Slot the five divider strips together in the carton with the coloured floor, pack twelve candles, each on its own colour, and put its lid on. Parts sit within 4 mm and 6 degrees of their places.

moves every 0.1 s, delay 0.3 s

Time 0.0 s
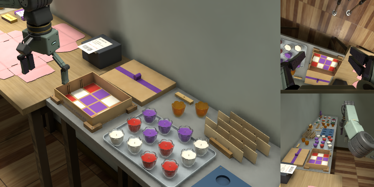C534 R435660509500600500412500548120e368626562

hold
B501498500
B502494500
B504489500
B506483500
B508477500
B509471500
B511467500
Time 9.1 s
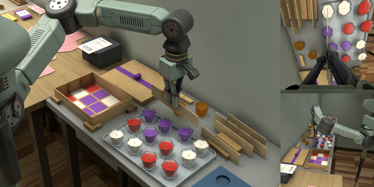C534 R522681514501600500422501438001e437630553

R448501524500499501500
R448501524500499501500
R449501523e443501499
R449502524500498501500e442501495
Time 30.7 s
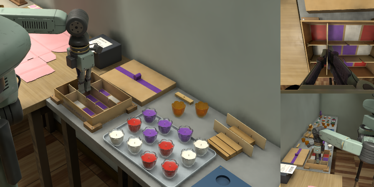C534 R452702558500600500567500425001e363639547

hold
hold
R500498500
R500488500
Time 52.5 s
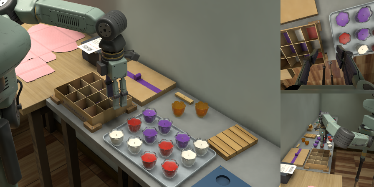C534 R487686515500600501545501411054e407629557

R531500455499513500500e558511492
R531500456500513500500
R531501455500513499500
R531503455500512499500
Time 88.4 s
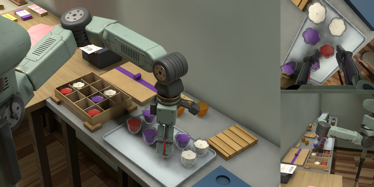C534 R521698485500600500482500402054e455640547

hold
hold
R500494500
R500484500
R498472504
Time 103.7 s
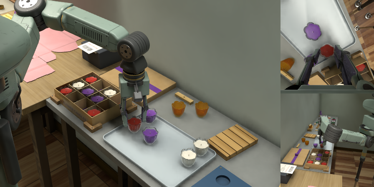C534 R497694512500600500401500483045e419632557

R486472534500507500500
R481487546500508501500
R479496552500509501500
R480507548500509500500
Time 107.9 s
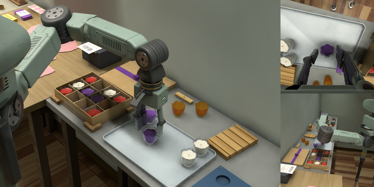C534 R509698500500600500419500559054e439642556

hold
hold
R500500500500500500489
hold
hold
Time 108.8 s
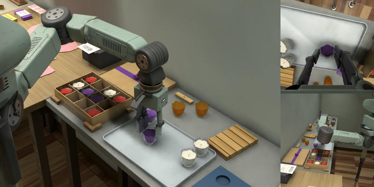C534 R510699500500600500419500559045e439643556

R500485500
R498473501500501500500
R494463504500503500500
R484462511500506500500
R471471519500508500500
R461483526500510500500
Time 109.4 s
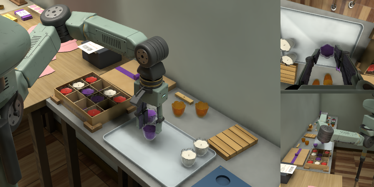C534 R508689500500600500420500560045e437638555

R456491529500510501500e446499510
R456496529500510501500e442497506
R455499530500510501500e440500503
R455500530500511501500e437497498
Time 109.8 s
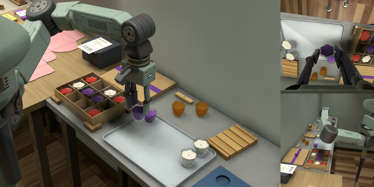C534 R496680508501600500427501569045e420637559

R454501531500511501500e437502495
R455503529500510500500e439504490
R456506529500510501500e441506487
R459514527500510501500e445504483
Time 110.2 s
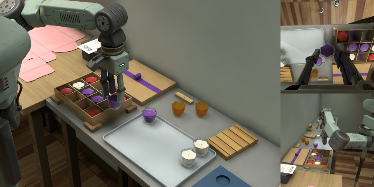C534 R478680521500600500438500579045e394637558

R467524522500509501500e455506484
R478531514500507501500e470512490
R490531507e486514497
R498525502e496511501
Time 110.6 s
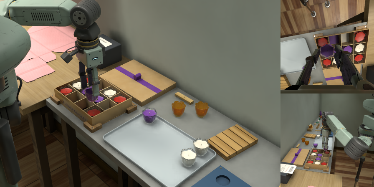C534 R460684532500600500450501587045e371640552

R500517500501500500500
R500510499
hold
hold
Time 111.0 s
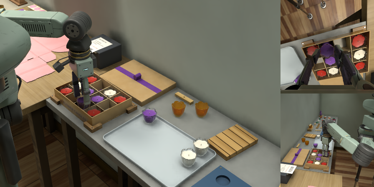C534 R456696535500600500455500589045e368644551

hold
R500500500500500500509
hold
hold
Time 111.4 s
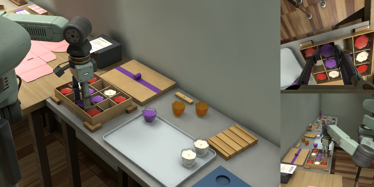C534 R456697534500600500455500589045e368645551

hold
R502494499500499500500
R505484497500497500500
R514478491500494500500
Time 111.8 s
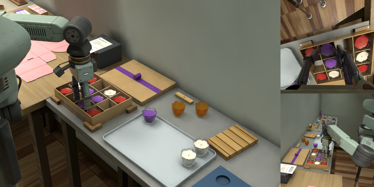C534 R456697534500600500454500589054e368645551

R526478481500491500500
R537483472500489500500
R542489468500488500500
R544493467499487500500
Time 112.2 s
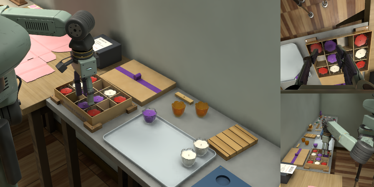C534 R462690530500600500447500585054e375638553

R545496467499487500500e562491507
R546498467500487499500e563495504
R545500467500487499500e562502502
R545500467500487499500e562504498
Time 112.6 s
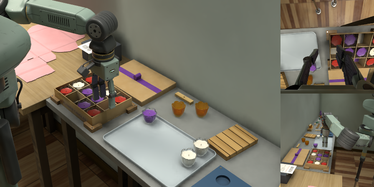C534 R480686517499600500433499574054e399630556

R545500466499487499500
R546500467500487499500e559502488
R545500467500488499500e558508486
R545502467500488500500e556506481
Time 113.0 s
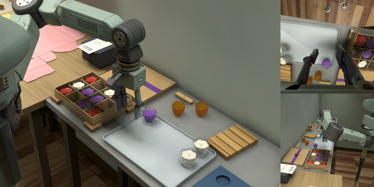C534 R501686502500600500419500559054e425630555

R544503468500487500500
R544505468500487499500
R545507467500487498500
R540512471500488499500
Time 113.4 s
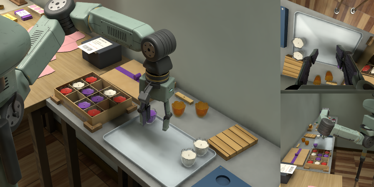C534 R517687490499600500411499545054e449631548

R533516476500490499500
R522517486500493499500
R510514495500496499500
R503509499
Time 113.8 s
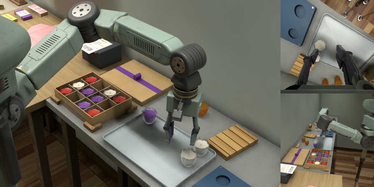C534 R534691477499600500404499529054e466632536

hold
R500501501
hold
hold
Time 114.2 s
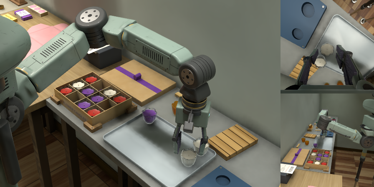C534 R537695476500600500403500526054e468634535

hold
R500504500500499500500
R500508500
R500509500
R500507500
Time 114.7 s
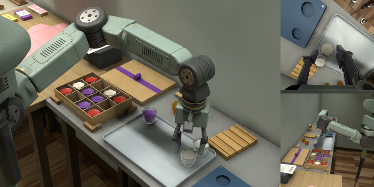C534 R537695476500600500403500526054e468634535

hold
hold
hold
R500500500500500500489
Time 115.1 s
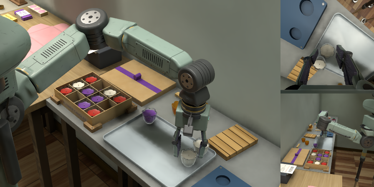C534 R537698476500600500403500525054e468635535

hold
hold
hold
hold
hold
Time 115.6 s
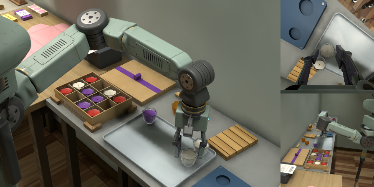C534 R537698476500600500403500525045e468635535

R500494500
R500484500
R496471503
R489462509500499500500
R477465518500498500500e477491516
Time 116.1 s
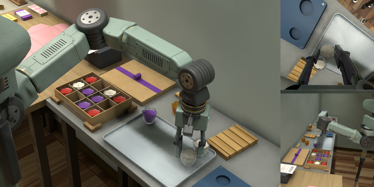C534 R537696476500600500403500525045e468634535

R465475527500498500500e467501527
R457486534500497500500e458504532
R454492536500497501500
R453495536500497501500
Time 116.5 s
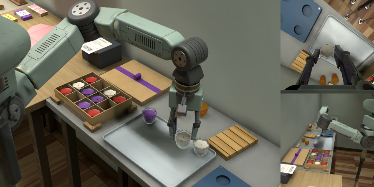C534 R526682484501600500403501523045e459630541

R454498536500497501500
R453500537500497501500
R453500537500497501500
R453500536500497501500e437502513
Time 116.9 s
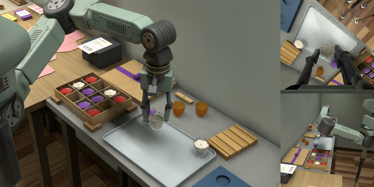C534 R506680499501600500402501518045e438631552

R452500537500497501500e435503509
R452500537500497501500e436509506
R453501537500497501500e438515503
R454502536500497501500e439513497
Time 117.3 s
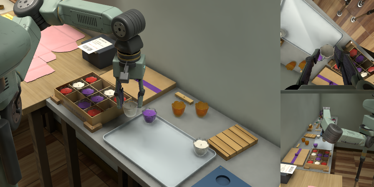C534 R487679514501600500401501514045e412633558

R454502536500497501500e436507490
R453503536500497501500e433495480
R453505536500497501500e436499477
R454509536500497501500e443507477
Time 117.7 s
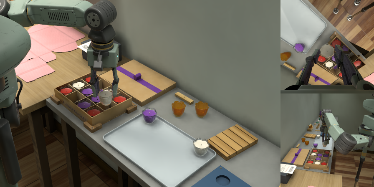C534 R470680527501600500401501510045e386638557

R457516534500497500500e449506474
R467524526e461506478
R483530513
R497529503
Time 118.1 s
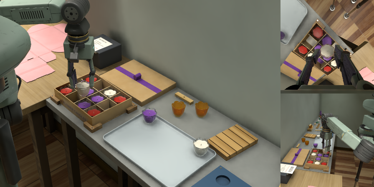C534 R451684541501600499400501506045e362639546

R501521500
R500511499
R500504499
hold
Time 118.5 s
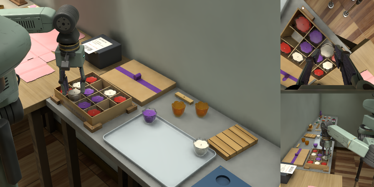C534 R447696545500600499400500506045e357644544

hold
hold
R500500500500499500509
hold
hold
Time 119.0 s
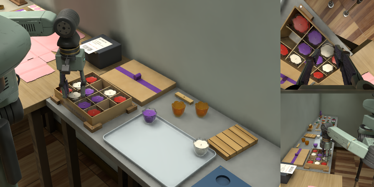C534 R447696544500600500400500506045e357644544

hold
R502494499
R507485497
R518480490500498500500
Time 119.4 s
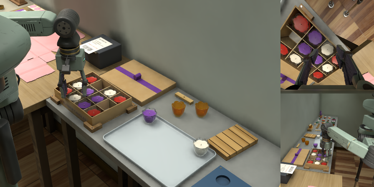C534 R447696544500600500400500505054e357644544

R532481481500497500500
R543485474500496500500
R547490472500496500500
R549494471500496500500
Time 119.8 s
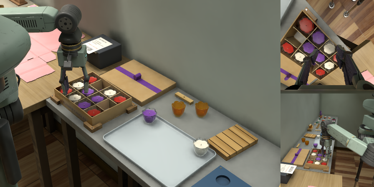C534 R454689540500600500400500502054e364638548

R549497471500496500500
R549498471500496500500e561498514
R548499472500496499500e561503510
R549500472499496499500
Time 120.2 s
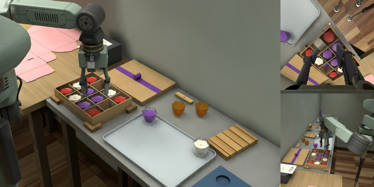C534 R472686530500600500400500497054e388629554

R549500471500496499500e561501500
R550500470500496499500e563509498
R549501471500496499500e559506493
R549501472500496499500
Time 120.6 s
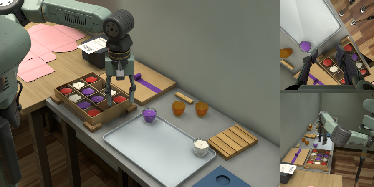C534 R492686519499600500400499491054e414630557

R549500471500497499500
R548501472500497499500
R549503472500496499500
R548505472500496499500
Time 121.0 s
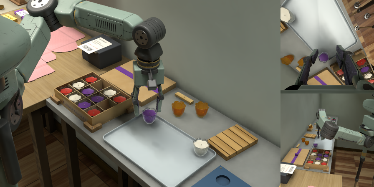C534 R515686505500600500401500485054e438631552

R549507472500496499500
R544511475500496499500
R536516480500497499500
R525517486500498499500
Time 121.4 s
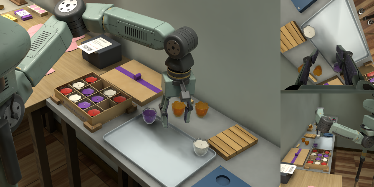C534 R533687494500600500402500480054e459631541

R512515494
R503509500
R500505501
hold
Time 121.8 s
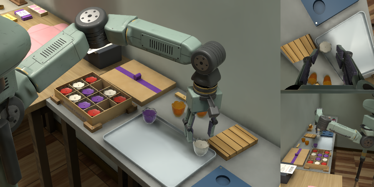C534 R546693487499600500403499476054e469635534

hold
hold
R500503501
R500507501
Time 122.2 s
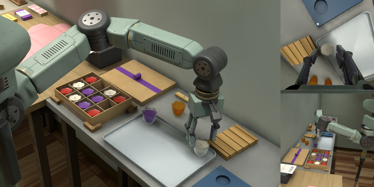C534 R546695487500600500403500476054e469636535

R500508500
R501507500
hold
hold
hold
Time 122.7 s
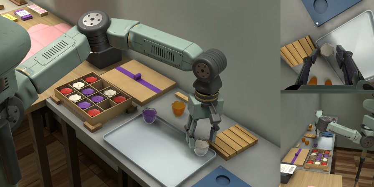C534 R546698487500600500403500477054e469637535

R499500500500500500489
hold
R500500500
hold
R500498500
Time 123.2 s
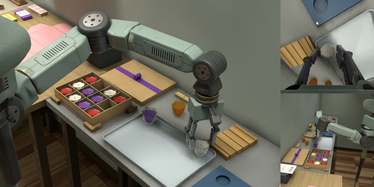C534 R546698487500600500403500477053e469637535

R500489500
R499478501
R494466504500497500500
R485461510500493500500
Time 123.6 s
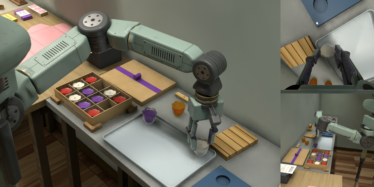C534 R546697487500600500403500477045e469636535

R471467519500489500500
R460480526500487501500
R453489531500486501500e457502532
R451494532500486500500e454508532
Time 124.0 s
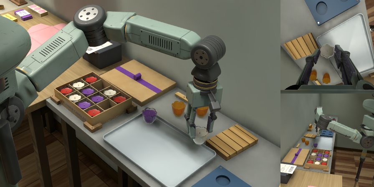C534 R542684490501600500404501470045e463629537

R452498532500486501500
R451499533500486501500
R451499532500486501500
R451501532500486501500
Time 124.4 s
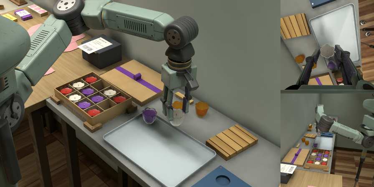C534 R521680504501600500413501450045e443629550

R451501532500486501500
R450502533499486501500
R451503532499486501500
R453507531500486501500
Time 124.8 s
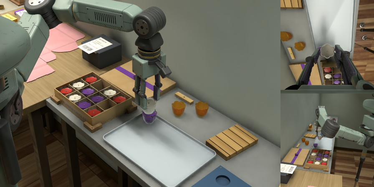C534 R503680515501600501423501436045e420629556

R455515530500486501500
R460522527500487500500
R475528516500491500500
R491530506
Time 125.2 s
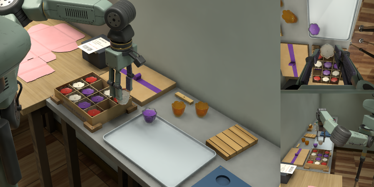C534 R483682528500600500437500422045e395632557

R499525500
R500517499
R500508500
hold
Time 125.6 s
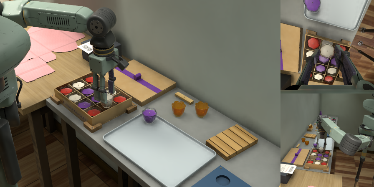C534 R475693533501600500446500416045e387638557

hold
hold
R500500500500500500509
hold
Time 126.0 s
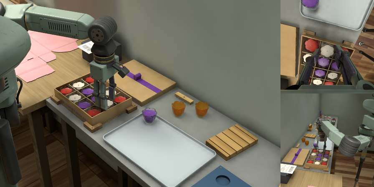C534 R475696533500600500446500416045e387639557

hold
hold
R500498500
R502489499500498500500
